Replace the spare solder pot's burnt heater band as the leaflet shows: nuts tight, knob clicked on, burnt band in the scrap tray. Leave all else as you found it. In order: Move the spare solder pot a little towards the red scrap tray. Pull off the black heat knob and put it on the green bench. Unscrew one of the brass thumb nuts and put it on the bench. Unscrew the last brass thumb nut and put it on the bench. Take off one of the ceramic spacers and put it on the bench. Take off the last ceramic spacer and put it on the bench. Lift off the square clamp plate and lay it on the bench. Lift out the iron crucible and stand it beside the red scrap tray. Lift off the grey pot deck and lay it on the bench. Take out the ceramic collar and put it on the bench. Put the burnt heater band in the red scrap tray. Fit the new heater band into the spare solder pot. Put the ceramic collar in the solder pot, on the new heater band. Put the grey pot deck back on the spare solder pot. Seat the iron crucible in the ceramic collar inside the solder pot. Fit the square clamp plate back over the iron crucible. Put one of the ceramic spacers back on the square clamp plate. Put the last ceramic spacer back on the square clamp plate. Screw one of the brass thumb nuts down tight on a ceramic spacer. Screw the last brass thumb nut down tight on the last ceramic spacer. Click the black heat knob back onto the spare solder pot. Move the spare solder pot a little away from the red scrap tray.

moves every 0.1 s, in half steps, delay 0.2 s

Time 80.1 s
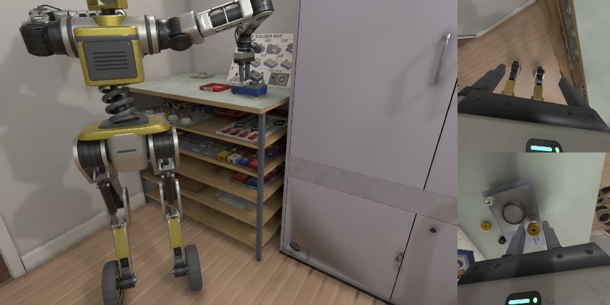C524 R517558590500600500433500426036e526483522 L378541593500600500597500526110e315489558

R500500500500618500500
R500500500500616500500
R500500500498616499500
R500500500500618500500
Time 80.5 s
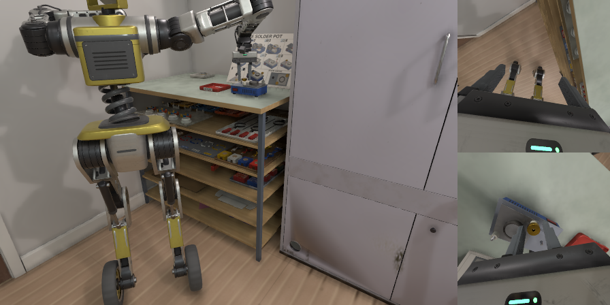C524 R517558590500600500400500502036e526482522 L378541593500600500597500526110e315489558

R500500500500618500500
R500500500500616500500e498492503
R500500500500616500500
R500500500500616500500
